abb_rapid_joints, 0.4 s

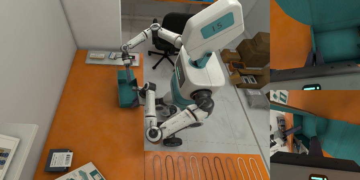R joints 78 50 -94 84 -46 66 8, 458 -128 802, -20 72 -66, 9 -66 -74, 0. L joints 70 29 -86 122 -133 98 97, 433 90 777, 42 6 -91, 14 -99 0, 9. Torso joints 267. Base. Camera 461 603 1793, -4 -54 -84, -100 -1 5
T_ROB_R: MoveAbsJ [78.4,50.0,-94.2,84.3,-46.1,66.2,7.6], vmax, fine, tool0;
T_ROB_R: g_MoveTo 0.0;
T_ROB_L: MoveAbsJ [69.6,29.3,-85.8,122.3,-133.3,97.9,96.8], vmax, fine, tool0;
T_ROB_L: g_MoveTo 8.8;
Set_torso [267.3];
Set_base [0.0,0.0,0.0];

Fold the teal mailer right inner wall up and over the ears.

T_ROB_R: MoveAbsJ [79.2,61.6,-92.0,83.1,-43.0,69.0,-0.2], vmax, fine, tool0;
T_ROB_R: g_MoveTo 4.3;
T_ROB_L: MoveAbsJ [69.5,29.3,-85.8,122.0,-133.2,97.7,96.8], vmax, fine, tool0;
T_ROB_L: g_MoveTo 0.0;
Set_torso [268.1];
Set_base [-0.1,-0.1,0.0];
